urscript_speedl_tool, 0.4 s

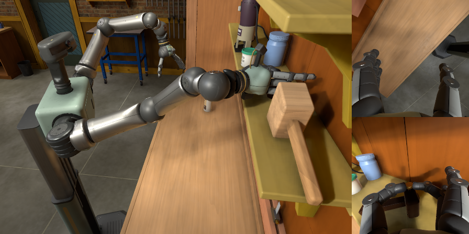R 301 282 599, 91 6 42, 42 0 -91, 10, tips 0 -17 128, 23 80 145, 0 11 130, -23 80 145. L -38 546 1227, 22 96 -17, -87 12 -47, 126, tips 0 76 145, 23 -74 147, 0 -74 147, -23 -74 147. Camera 2009, -1 58 81, 100 2 0

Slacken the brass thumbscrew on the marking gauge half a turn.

speedl(in_tool([0.005, 0.003, -0.003, 0.00, 0.00, 0.00]), a=5) # right
rq_move(229) # right
set_thumb([0.000, -0.028, 0.010]) # right
set_index([0.000, 0.000, 0.000]) # right
set_middle([0.000, 0.040, 0.023]) # right
set_ring([0.000, 0.000, 0.000]) # right
speedl(in_tool([0.000, 0.000, 0.000, 0.00, 0.00, 0.00]), a=5) # left
rq_move(0) # left
set_thumb([0.000, 0.000, 0.000]) # left
set_index([0.000, 0.000, 0.000]) # left
set_middle([0.000, 0.000, 0.000]) # left
set_ring([0.000, 0.000, 0.000]) # left
